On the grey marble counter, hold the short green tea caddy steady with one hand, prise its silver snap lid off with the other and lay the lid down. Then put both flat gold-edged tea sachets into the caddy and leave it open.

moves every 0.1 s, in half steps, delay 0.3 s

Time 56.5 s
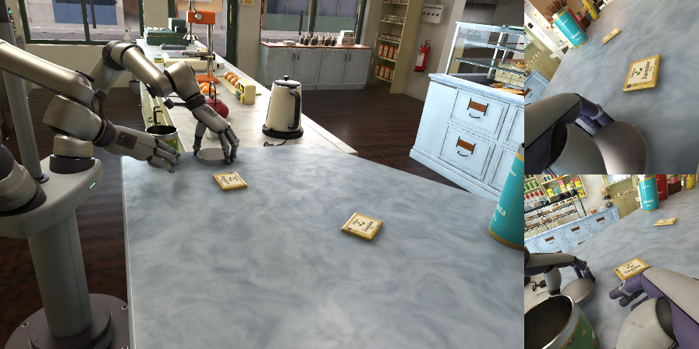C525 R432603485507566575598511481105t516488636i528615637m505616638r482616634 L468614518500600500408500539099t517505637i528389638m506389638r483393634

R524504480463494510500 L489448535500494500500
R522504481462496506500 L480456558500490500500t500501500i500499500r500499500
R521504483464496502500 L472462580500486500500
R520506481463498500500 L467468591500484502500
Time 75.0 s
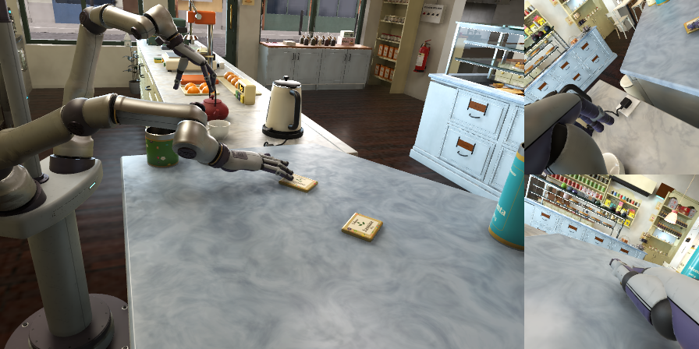C525 R500624489524592529592469522027t561614582i533657608m505659621r479652615 L441581592500600500400500496106t517512636i528385637m506384638r482384634

Rr500500501
Rr500499500
Rm500500501r500504496
hold
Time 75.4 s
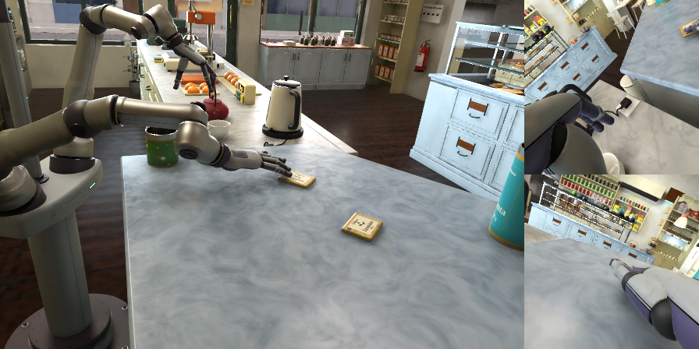C525 R499624492523592531591469527027t561614582i533657608m505659621r479653614 L441581592500600500400500496106t517512636i528385637m506384638r482384634

R502502498496500499500r500504496
R501500496489500496500m500498502r500504496
R501502494483500496500m500496503r500501498
R500502492476502495500m500498501r500499500
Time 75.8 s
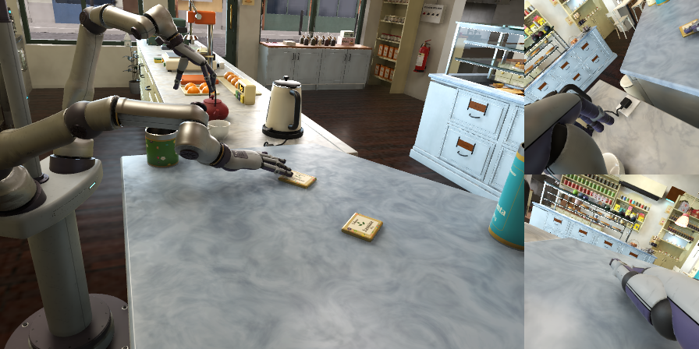C525 R499625492522592532591469527027t561614582i533657608m506661620r478657610 L441581592500600500400500496106t517512636i528385637m505384638r482384634

R499502484476508495500m500499500r500497503
R495502477479516496500m500498501r501494506
R493500467484524499500m500497502
R490498463490530502500m500496504
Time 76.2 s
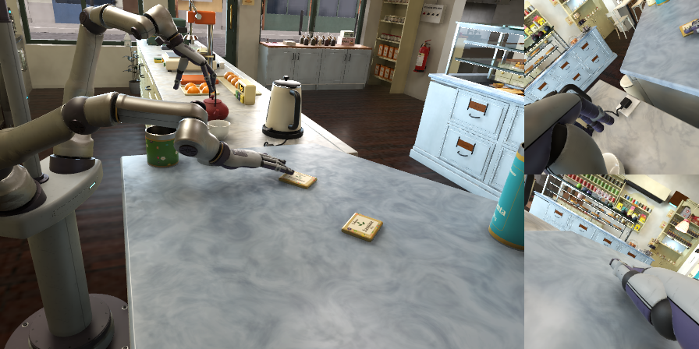C525 R500625490526595520590469530027t561614582i533657608m506660621r478659608 L441581592500600500400500496106t517512636i528385637m506384638r482384634

R492500463495530503500m500495505
R493500467497528503500m500495505
R497500466498528502500m500495505
R496502464500530502500
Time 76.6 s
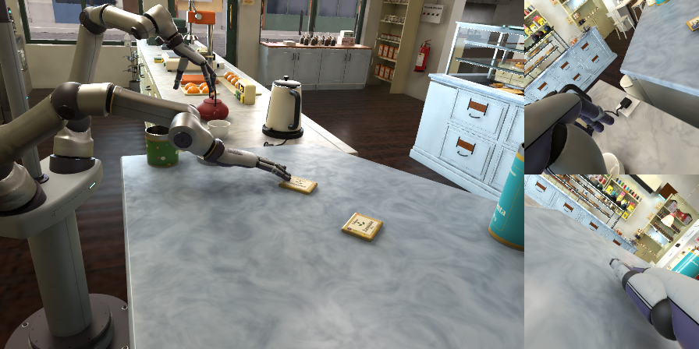C525 R498625483528596505594471518027t561614582i533657608m506660620r479653613 L441581592500600500400500496106t517512636i528385637m505384638r482384634

R498504464500530500500m500496503
R500504461500528500500m500497502
R502506463500526500500m500500499
R502506471500520500500m500501498
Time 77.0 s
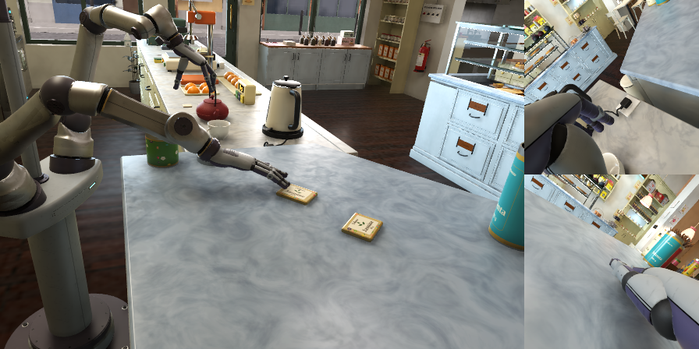C525 R497624475528596497596472496026t561614582i533657608m506659622r479653614 L441581592500600500400500496106t517512636i528385637m505384638r482384634

R502504479500512500500m500502497
hold
Rm500501500
Rm500498503
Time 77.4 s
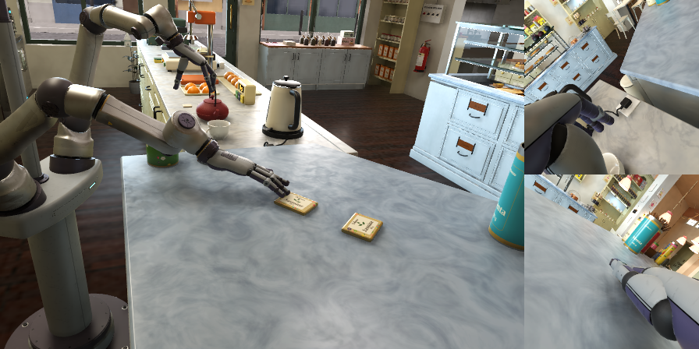C525 R497625468528596493594471482027t561614582i533657608m505660621r479653614 L441581592500600500400500496106t517512636i528385637m506384638r482384634

Rm500499502
R500498500m500498503
R500494500502500500500m500497503
R501488494504502499500m500496503
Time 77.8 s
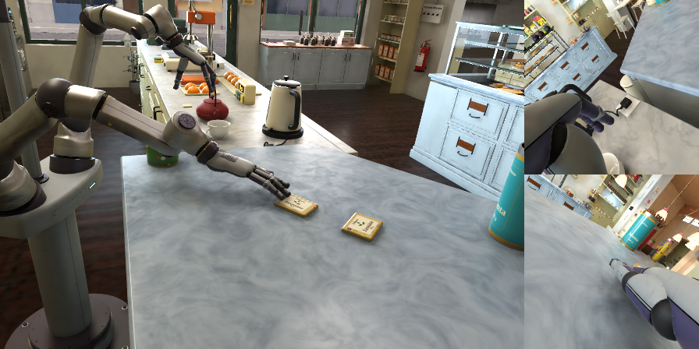C525 R497625467528596492594471480028t561614582i533657608m506661620r479653614 L441581592500600500400500496106t517512636i528385637m506384638r482384634

R504486479505504497500m500499500
R508488459507504494500
R511496436507506492500m500502498
R513506428506508490500
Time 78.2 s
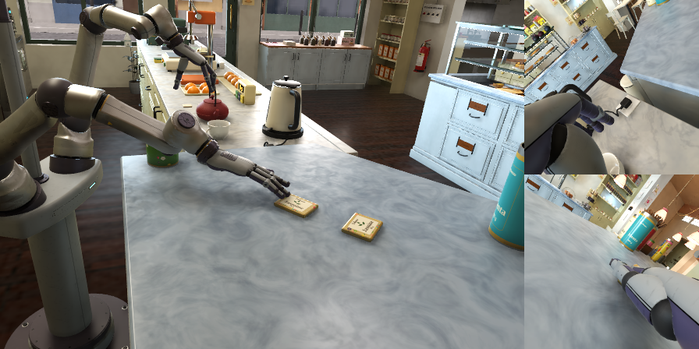C525 R498623467528596493593471479026t561614582i533657608m505658623r479653614 L441581592500600500400500496106t517512636i528385637m506384638r482384634

R516514431504510491500
R516520450501508494500
R516524472499504496500
R519522492499502496500
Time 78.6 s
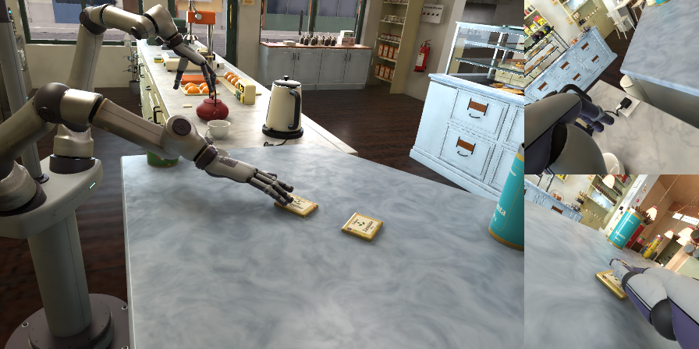C525 R500622455533594497591467474027t561614582i533657608m506659621r479653614 L441581592500600500400500496106t517512636i528385637m506384638r482384634

R524516507499500496500
R530508516499498494500
R533506521499498494500
R533506521499500494500
